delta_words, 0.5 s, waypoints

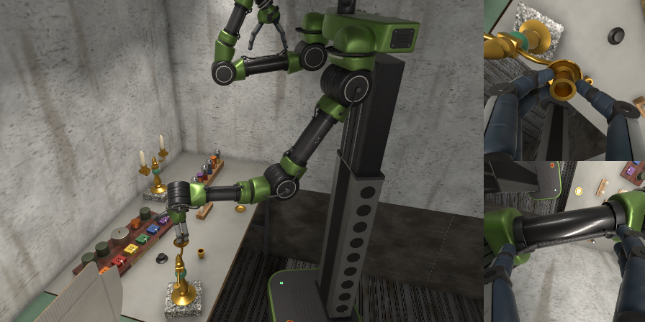R 106 239 1398, 0 100 0, -100 0 -6, 126, tips 0 -75 146, 12 74 147, -12 74 147. L -231 812 889, 0 100 -1, -43 1 90, 26, tips 0 22 144, 12 -21 146, -12 -21 146. Base. Camera 1854, 0 49 87, 100 1 0

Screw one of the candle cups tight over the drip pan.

R away 1 tipaway 0 L up 1 away 1 tipaway 1 ccw 59 tipleft 1 close 18t500487496i500512497m500511497 B500499500
